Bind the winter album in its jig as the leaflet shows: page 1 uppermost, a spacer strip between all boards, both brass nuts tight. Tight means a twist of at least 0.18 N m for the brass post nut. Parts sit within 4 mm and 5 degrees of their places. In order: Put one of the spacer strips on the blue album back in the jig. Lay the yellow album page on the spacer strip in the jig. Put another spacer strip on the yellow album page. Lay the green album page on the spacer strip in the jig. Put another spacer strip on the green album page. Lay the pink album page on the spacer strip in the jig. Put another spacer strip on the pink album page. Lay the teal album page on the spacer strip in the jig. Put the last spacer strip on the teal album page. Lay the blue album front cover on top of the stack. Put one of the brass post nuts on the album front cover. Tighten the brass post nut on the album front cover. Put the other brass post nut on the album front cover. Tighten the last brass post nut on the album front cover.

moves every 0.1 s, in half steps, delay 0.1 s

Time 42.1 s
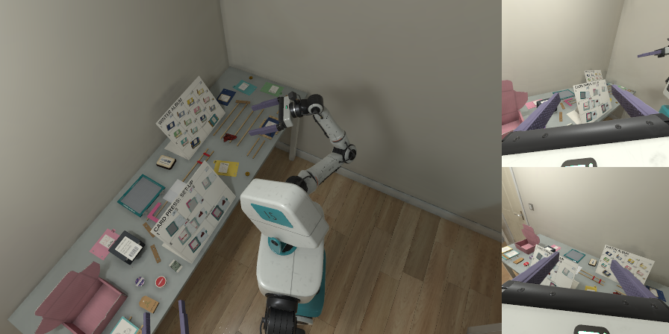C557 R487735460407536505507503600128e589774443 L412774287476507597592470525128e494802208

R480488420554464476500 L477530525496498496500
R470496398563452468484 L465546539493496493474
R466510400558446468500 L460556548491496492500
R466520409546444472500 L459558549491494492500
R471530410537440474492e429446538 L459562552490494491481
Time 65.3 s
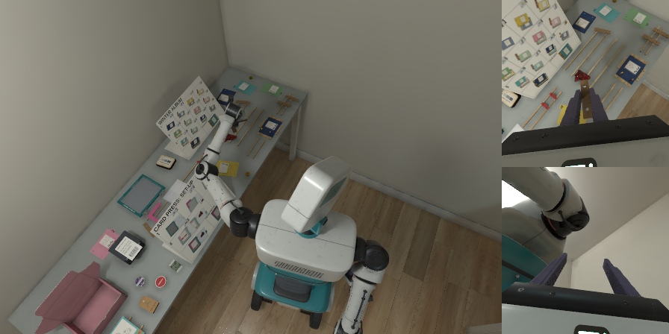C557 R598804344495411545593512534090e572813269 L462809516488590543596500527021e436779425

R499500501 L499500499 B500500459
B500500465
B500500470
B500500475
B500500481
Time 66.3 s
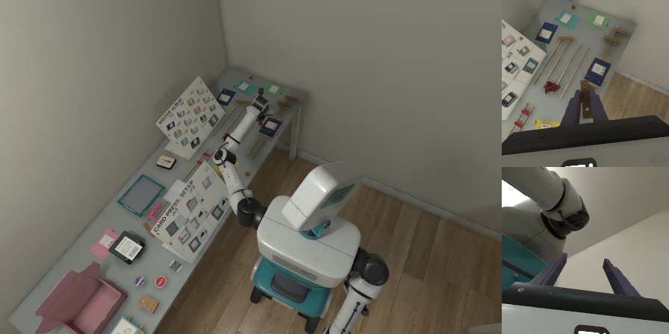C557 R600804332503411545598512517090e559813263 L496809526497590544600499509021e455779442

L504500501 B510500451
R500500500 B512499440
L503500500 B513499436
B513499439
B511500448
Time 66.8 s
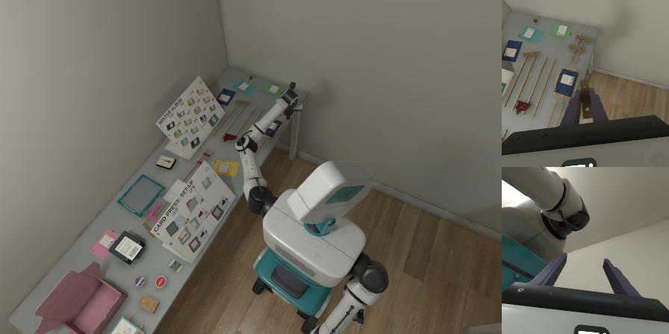C557 R601804324512411543599512497090e549813264 L539809534505590544599500488021e480779458

R500500500 L500500500500500500500 B508500463
L497500500 B504500481
hold
R500500500 L494500500
hold
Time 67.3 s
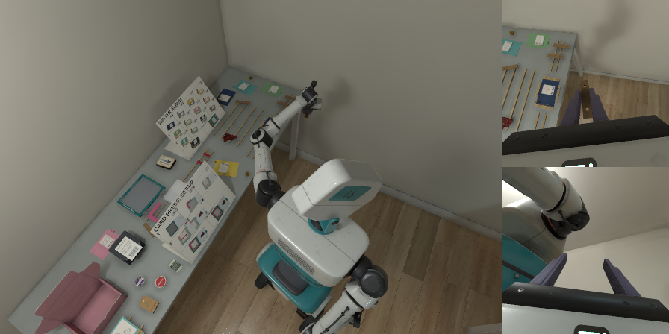C557 R602804320516411542599512488090e542813266 L559809536509590543598500479021e497779467

L500500500
hold
hold
hold
L497504500500496500500
L492510503503492500500
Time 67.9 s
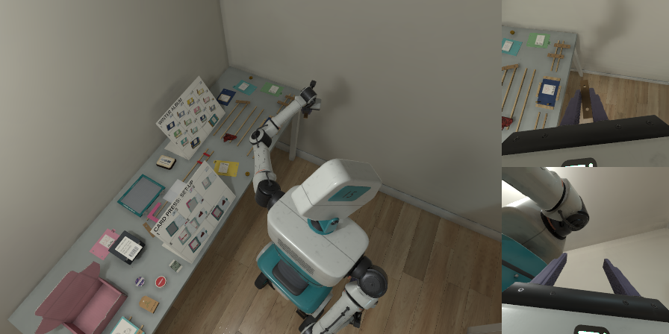C557 R602804320516411542599512488090e543813266 L559809536509590543598500479021e496779467

L481524507506482500500
L468540512508468499500
L456556517511454499500
L446570519516444500500
L440576519516440503500
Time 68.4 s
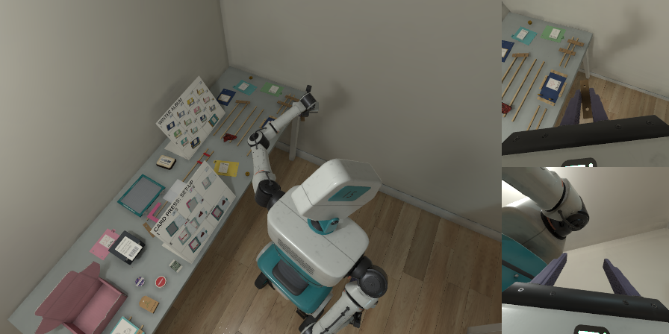C557 R602804320516411542599512488090e543813266 L552817538498587549600500503021e493783466

L437576519517438505500
L437576517516438506500e525516498
L437576514515438508500e536502502
L437572514513438509500e554494505
L441568512512440511500e571494501
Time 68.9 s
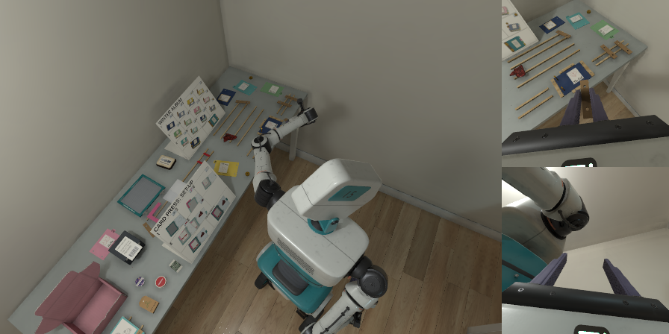C557 R602804320516411542599512488090e543813266 L535839543464578551581500558021e498788465

L452556509509452511500e579496498
L463546505506464508500e575498491
L478530504504478504500e556500491
L490516502501488501500e532500491
L497506500e512500495
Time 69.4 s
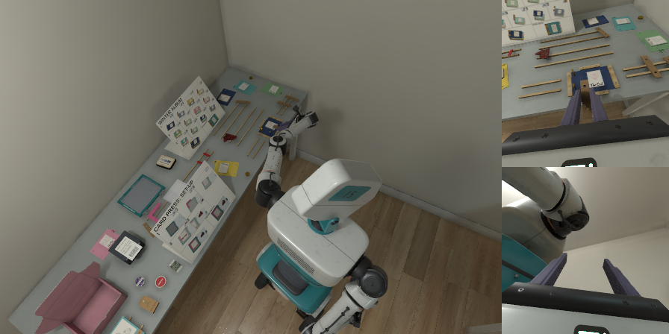C557 R602804320516411542599512488090e542813266 L523853545439570537552500586021e517788464

L500502500e504500498
L500502500500500500500
hold
hold
hold
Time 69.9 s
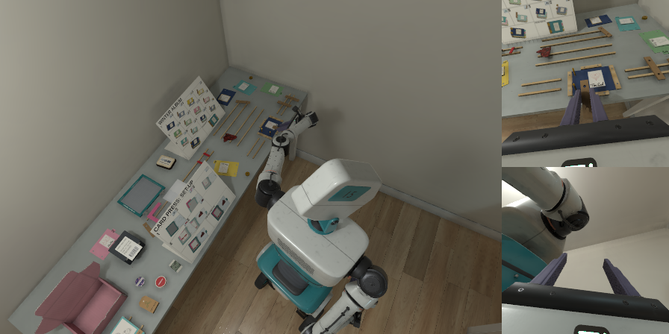C557 R602804320516411542599512488090e542813266 L522854545438570535550500587021e520788463

L489500501
L473500503
L451500507
L433500510
L423502512
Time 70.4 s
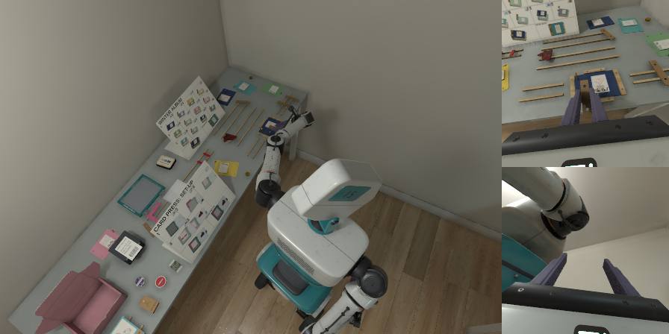C557 R602804320516411542599512488090e543813266 L512854546438570535550500587021e509788465

L426504512
L449510506
L476516503
L493516502501500501500
L499512501
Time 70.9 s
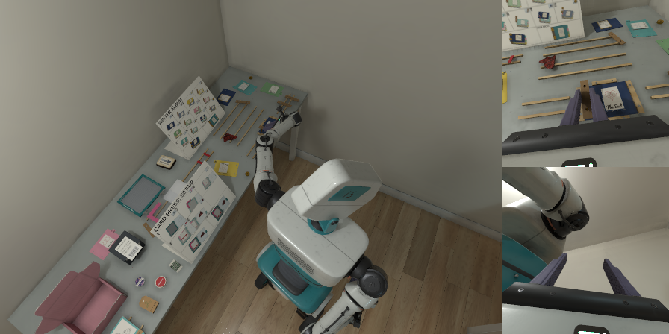C557 R602804320516411542599512488090e543813266 L501856548438570535550500587021e501788465

L500506500
hold
hold
L500508500
L500516500
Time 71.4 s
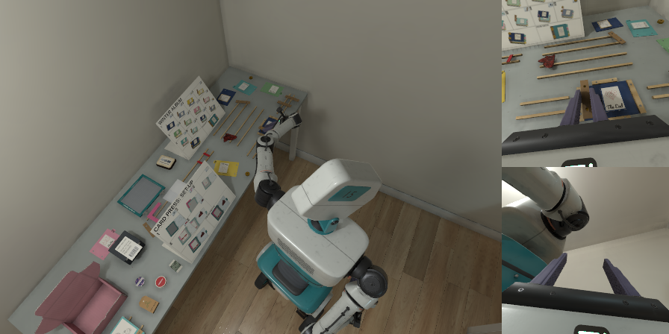C557 R602804320516411542599512488090e543813266 L501858548438570536550500587021e501789465

L500526500
L500534500
L503528500
L501516501500500500514
L500508500
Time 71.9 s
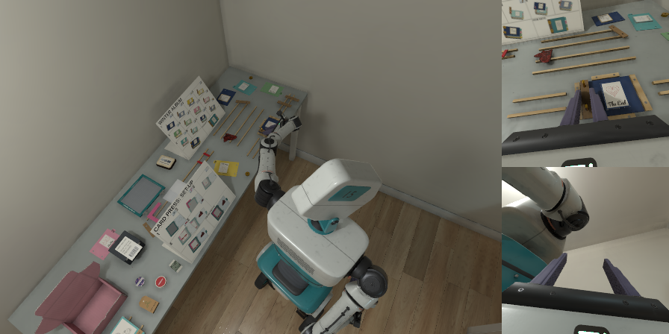C557 R602804320516411542599512488090e543813266 L501864548438570536550500587021e505792464

hold
hold
hold
hold
L500492500
L500480500
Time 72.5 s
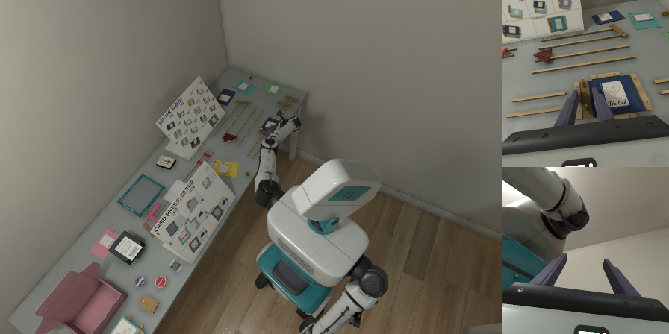C557 R602804320516411542599512488090e542813266 L501865548438570535550500587034e506792464

L499456499
L496436496500500500507
L478432480500496500500
L461442460500492500521
L443464441500490503500
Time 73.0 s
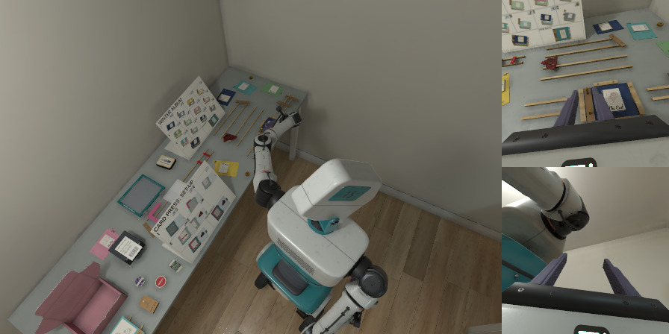C557 R602804320516411542599512488090e543813266 L499853546438570535549500587034e496786465

L429488429500488503515
L423500424500486503500
L423502421500484503514
L423504421500484503500
L423504421499484504500
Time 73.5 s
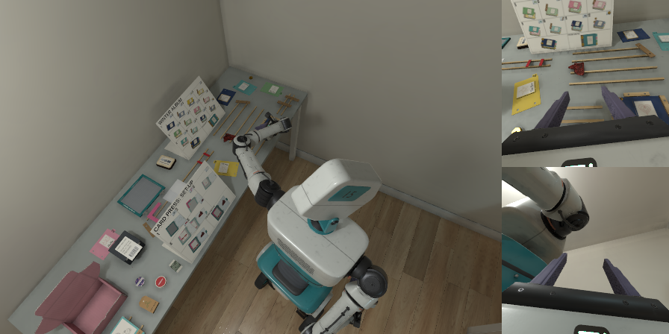C557 R602804320516411542599512488090e543813266 L481848527433568530540499592083e472781460

L423502421499484504500
L423502421500486503500
L423504421499486501500
L424506420497484503503
L426512421499484504500
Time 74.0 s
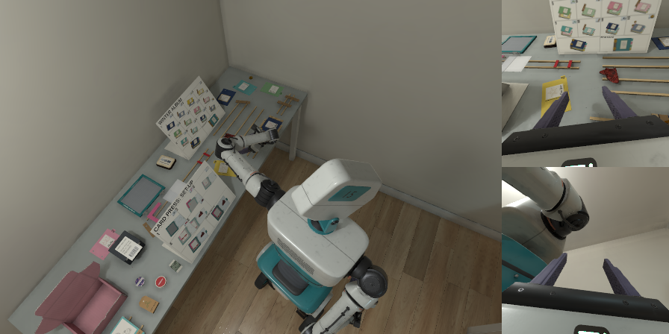C557 R602804320516411542599512488090e543813266 L461848506428566522528499596083e454772451

L428518425500486503500
L435528434499488501500
L449534446499490501500
L468528466499494501500
L485518484
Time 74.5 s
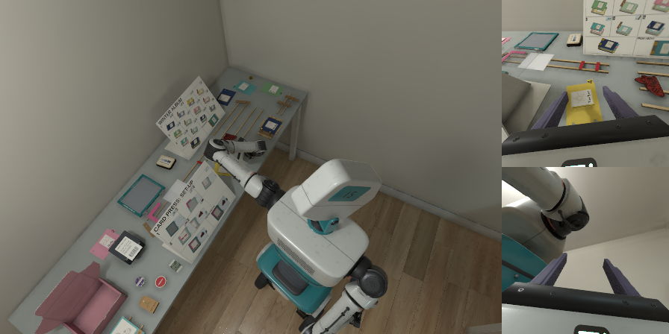C557 R602804320516411542599512488090e543813266 L443854487425564513517499599086e446764443

L495508493500498500500
L499502499
hold
hold
hold
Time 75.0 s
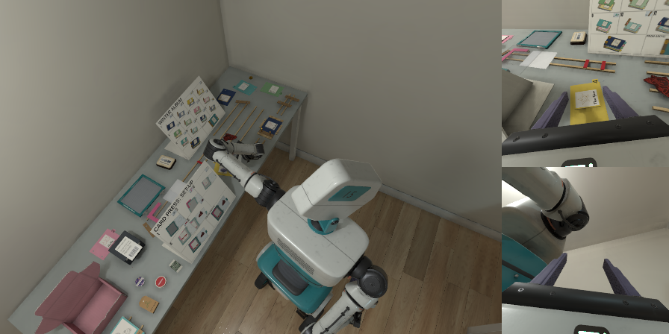C557 R602804320516411542599512488090e543813266 L441856485424564512515499599086e446764443

L499508501
L497518500
L492536501
L489546501500498500500
L490538499
L494524500
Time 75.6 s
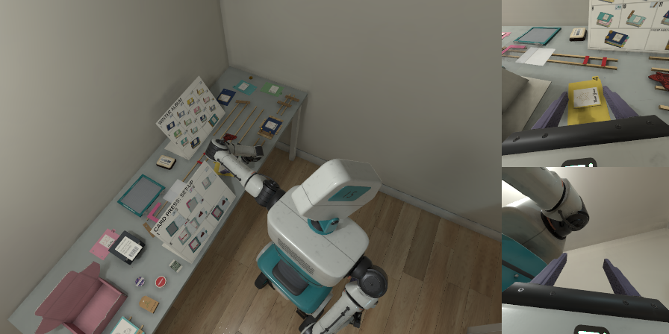C557 R602804320516411542599512488090e543813266 L439863485424564511514499599086e448767445

hold
L500504500
L501504501499500499500
L501504501499500499460
L500502500500500500460
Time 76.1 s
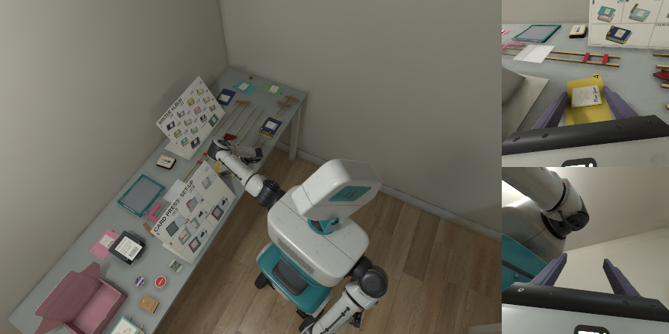C557 R602804320516411542599512488090e543813266 L438866485424564511514500599086e449769446

L501502499500500500460
hold
L500504500500500497460
L500504500500500497490
L500504500499502499490
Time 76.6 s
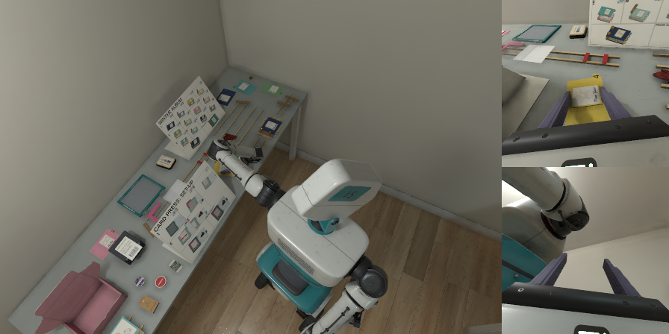C557 R602804320516411542599512488090e543813266 L438866485424564511514500599070e449769446

L500504500499500499490
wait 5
L500494500
L500480500
L500450503500502500500
L503426508500506500500
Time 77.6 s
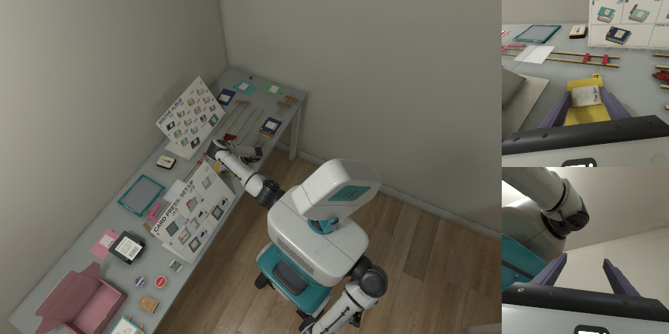C557 R602804320516411542599512488090e542813266 L438863485424565511514500599070e447765444

L503422530500516500500e473470470
L506430556500528500500e476478470
L512446586500544500500e485478478
L516462608500556500500
L523472619501562499500
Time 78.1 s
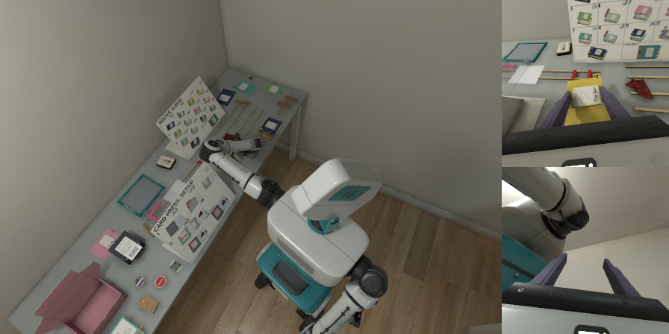C557 R602804320516411542599512488090e543813266 L440846497429565526535500594070e442759438

L526476622501562499500
L530478620501562499500
L533480620501562499500
L539486615501562499500
L549492608500564497500
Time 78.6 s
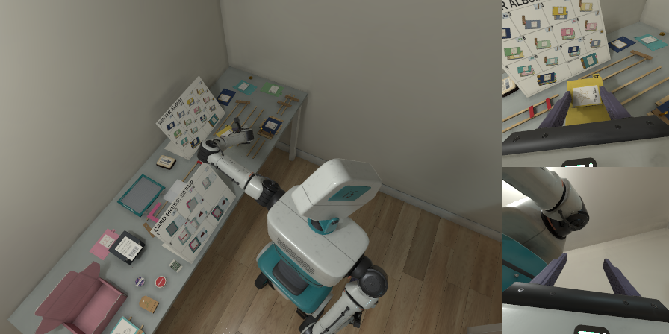C557 R602804320516411542599512488090e543813266 L447839530455566560580500560070e441756436

L561500594499566499500
L571508576500566500500
L584520553501566499500
L588528530501562499500
L573526511503546497500
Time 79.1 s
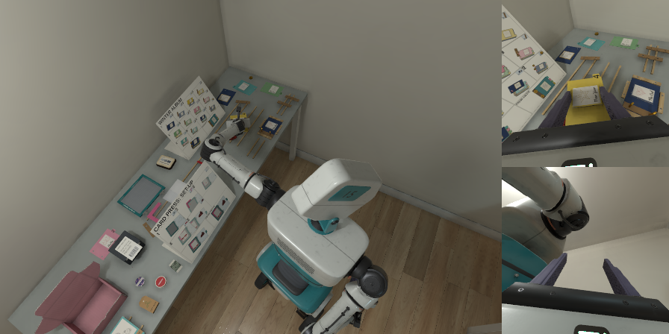C557 R602804320516411542599512488090e543813266 L464841552497567574600500504070e444759440

L549520498501530499500
L538514493503522500500
L536516489501520499500
L538520488500520500500
L536516489500520500500
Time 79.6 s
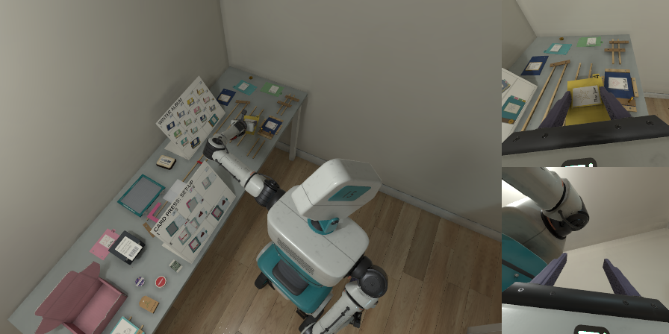C557 R602804320516411542599512488090e543813266 L479846553521565573596500473070e446761443

L537516485500520500500
L539518481501520499500
Re500500500 L541520478501522499500
L536514481501518499500
L532510485501514499500
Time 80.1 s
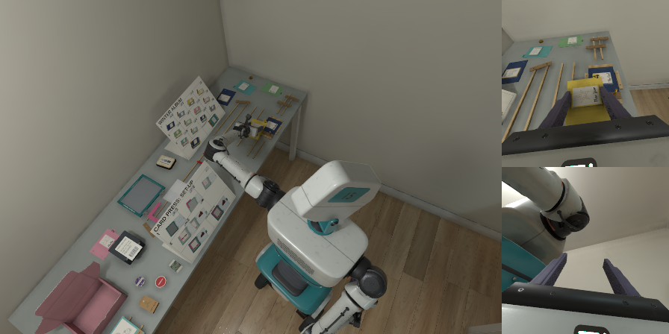C557 R602804320516411542599512488090e542813266 L488851549533565569590500457070e446765443

L519514490500508500500
hold
hold
hold
hold
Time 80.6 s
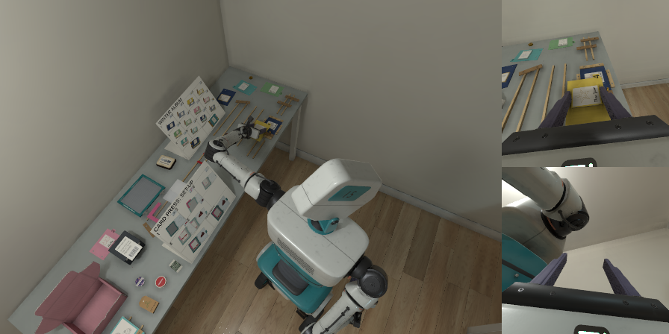C557 R602804320516411542599512488090e543813266 L493852547537564567587500451070e446766443

hold
hold
L499500499
hold
L499500499
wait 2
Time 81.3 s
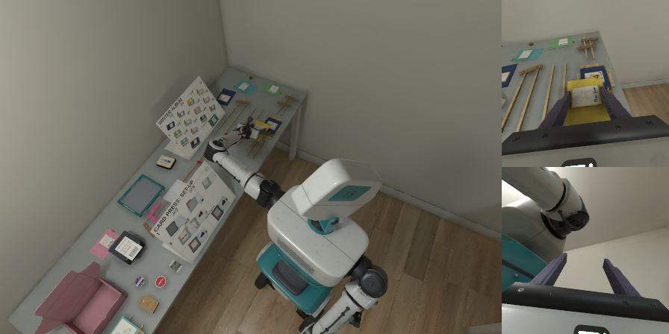C557 R602804320516411542599512488090e543813266 L492852546537564567587500451070e446766443

L507500507
L516500515
L531502528
L546502538
L552502546
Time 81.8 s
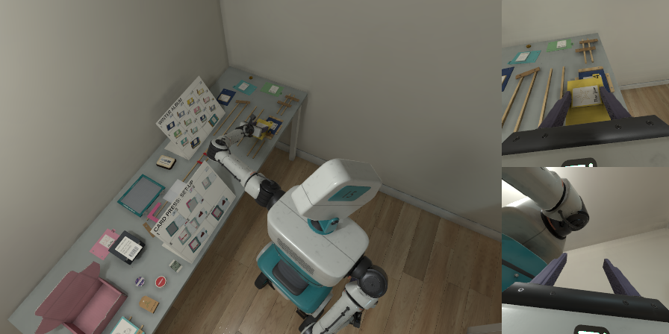C557 R602804320516411542599512488090e543813266 L497852551538564567587499451070e448768446

L554502548
L551502545e544532531
L546504541
L527512524
L510514509
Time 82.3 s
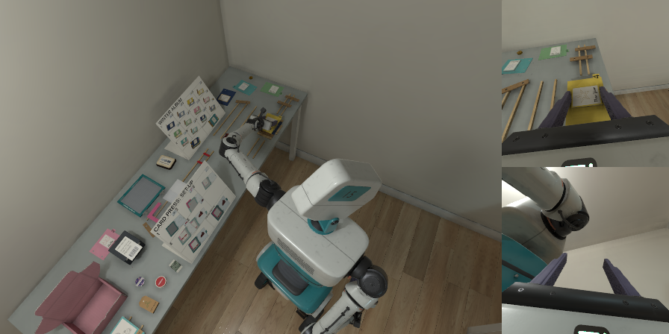C557 R602804320516411542599512488090e543813266 L511854562538564567587499451070e460776454

L500514503
L500512500
hold
L500502500
hold
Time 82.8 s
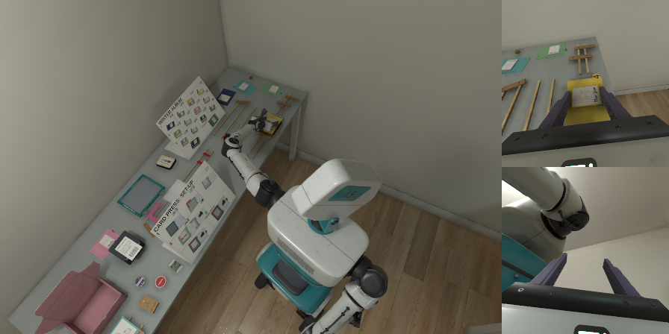C557 R602804320516411542599512488090e543813266 L511857563538564567587500451070e462778456

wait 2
L500506500
L500514500
L500526500
L500534500
L500530500
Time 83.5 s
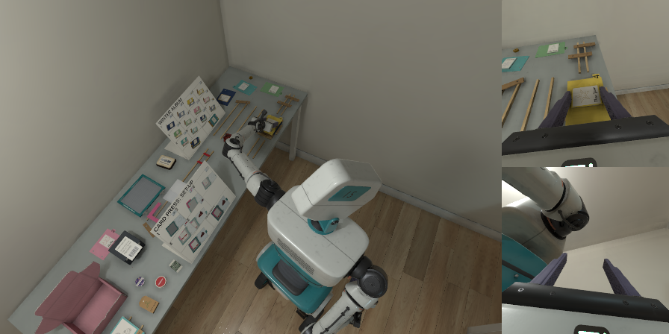C557 R602804320516411542599512488090e543813266 L511860563538564567587500451070e463780456

L500518500500500500514
L500508500
hold
hold
hold
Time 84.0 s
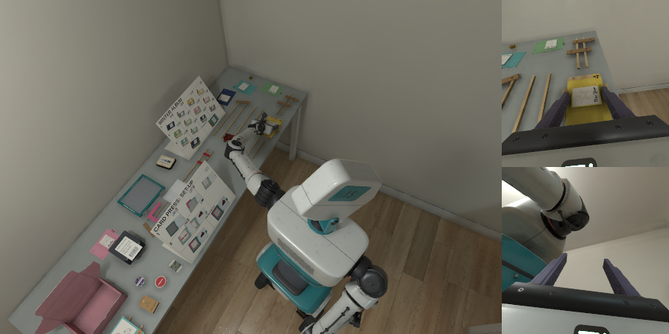C557 R602804320516411542599512488090e543813266 L511864563538564567587500451084e465784456

hold
L500490500
L500478500
L499454499
L494436498499498501487
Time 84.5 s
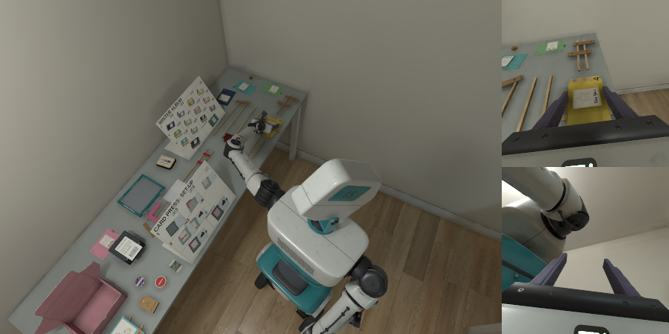C557 R602804320516411542599512488090e543813266 L512861563538564567587500451084e464782456

L477428493493494505500
L455436484485486508461
L423456475475476510500
L400474468468468512462
L393482464462466512500
